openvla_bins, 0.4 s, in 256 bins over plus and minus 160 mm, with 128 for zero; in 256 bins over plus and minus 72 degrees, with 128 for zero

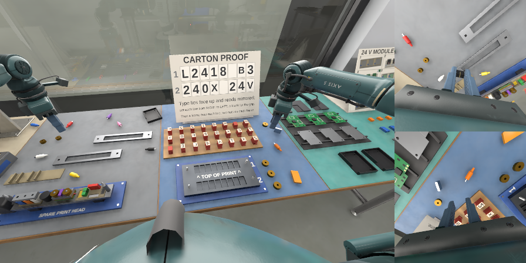R 307 -34 622, 0 71 70, -42 63 -65, 26. L -487 -18 547, -1 72 70, 70 50 -51, 19. Base. Head -8 45. Camera 1305, 0 -71 -71

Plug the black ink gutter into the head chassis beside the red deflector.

169 125 157 128 128 128 60 128 128 128 128 128 128 0 128 128 128 128 128
